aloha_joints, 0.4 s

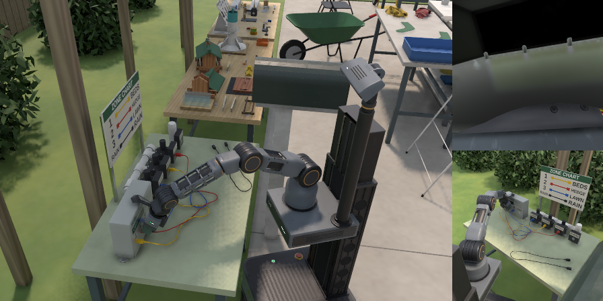R joints -10 56 55 -17 45 44, 740 82 892, 44 -13 -89, -39 -92 -6, 13. Torso joints 439. Base. Camera 750 1292 2061, -21 -80 -56, -97 25 2
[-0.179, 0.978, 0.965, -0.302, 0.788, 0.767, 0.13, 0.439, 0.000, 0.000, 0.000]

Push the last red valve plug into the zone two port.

[-0.180, 0.973, 0.972, -0.302, 0.787, 0.769, 0.29, 0.439, 0.000, 0.000, 0.001]
